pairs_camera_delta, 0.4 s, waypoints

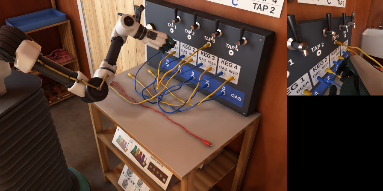R 109 -222 1203, 49 35 80, 80 19 -57, 15, tips 17 26 106, 17 68 108, 7 44 74, -10 41 66, -21 39 60. Base. Camera 754, -4 -81 -58

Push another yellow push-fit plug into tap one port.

position x=-127 y=-5 z=+116 rotation rx=-4.6 ry=-22.8 rz=-10.8 grip=+1 thumb thumb_x=+0 thumb_y=-1 thumb_z=+1 index index_x=+0 index_y=+0 index_z=+0 middle middle_x=+0 middle_y=+0 middle_z=+0 ring ring_x=+0 ring_y=+0 ring_z=+0 little little_x=+0 little_y=+0 little_z=+0 | base forward=+0 left=+0 turn_left=+0.0
